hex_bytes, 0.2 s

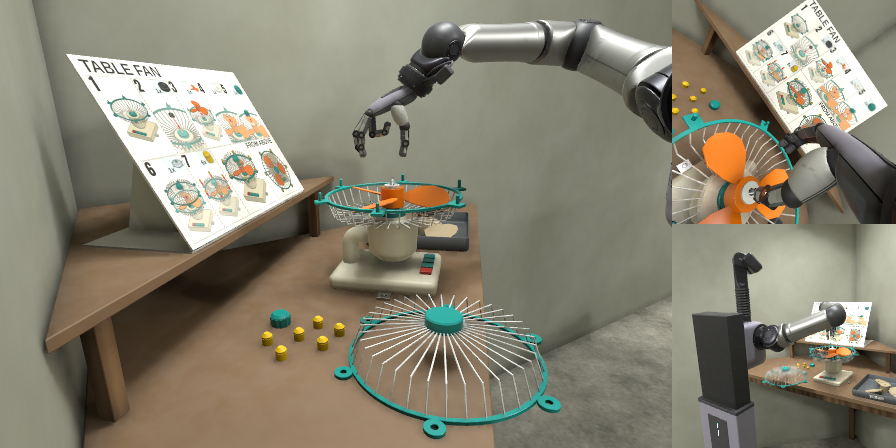R 81 83 766, -3 100 0, -99 -3 15, 58, tips 13 5 104, 19 75 106, 5 76 106, -8 34 55. Base. Camera 1096, -1 27 96, 100 4 0

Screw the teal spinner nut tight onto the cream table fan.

9A895F8368207F39B15B38008128018008008008008128008008067F3800800800
